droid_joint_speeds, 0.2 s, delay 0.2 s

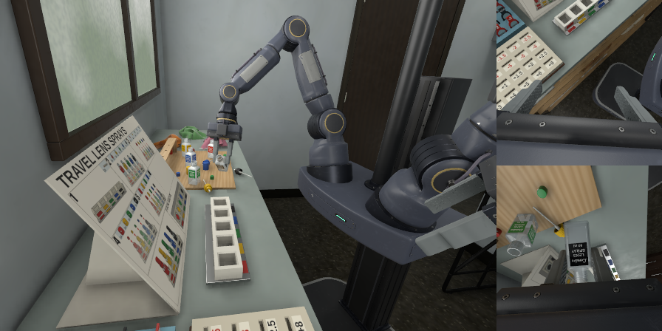R joints 13 18 -1 112 6 38 102, 443 -243 112, 22 35 -91, -84 55 1, 33. L joints -37 -13 -67 107 7 70 -97, 336 353 237, 29 -52 -81, -87 -48 0, 110. Torso joints 528. Base. Camera 678 508 410, -38 -85 -37, -92 39 6

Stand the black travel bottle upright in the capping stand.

[0.64, 0.53, 0.72, -0.14, 1.00, 0.28, -1.31, 0.78, 0.00, 0.00, -0.01, 0.00, 0.00, 0.00, -0.01, 0.00, 0.002, 0.000, 0.000, 0.00]
